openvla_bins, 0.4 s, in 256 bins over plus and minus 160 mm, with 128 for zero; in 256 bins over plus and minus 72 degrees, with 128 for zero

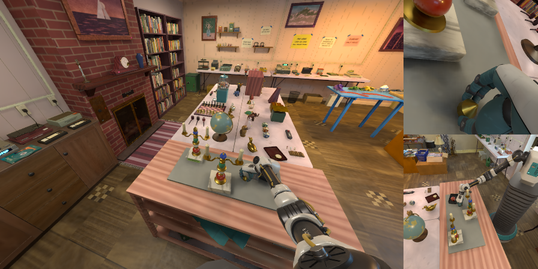R 285 287 883, 0 81 58, -65 -44 62, 21, tips 15 28 124, 24 64 125, 6 64 125, -10 40 62, -21 40 56. Base. Camera 1556, 0 -81 -58

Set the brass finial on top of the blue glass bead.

128 123 124 128 128 128 15 128 129 128 128 128 128 128 128 128 128 128 127 128 129 127 128 128 128
